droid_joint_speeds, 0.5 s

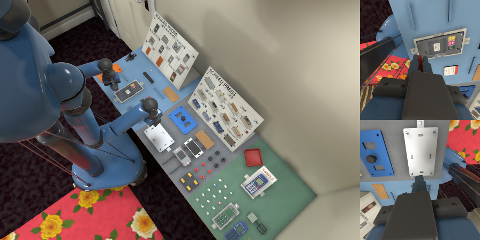R joints 12 -12 126 0 -112 70, 368 -270 138, 0 0 -100, -99 -15 1, 0. L joints -31 -16 123 0 -106 98, 322 86 106, -1 0 -100, 92 -38 -1, 13. Torso joints 792. Base. Camera 151 -775 1407, 25 31 -92, 79 -62 0

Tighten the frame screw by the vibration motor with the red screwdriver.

[0.00, 0.00, 0.00, 0.00, 0.00, 0.00, 1.00, 0.12, -0.06, 0.05, 0.00, 0.03, 1.95, 0.99, 0.000, 0.000, 0.000, 0.000]
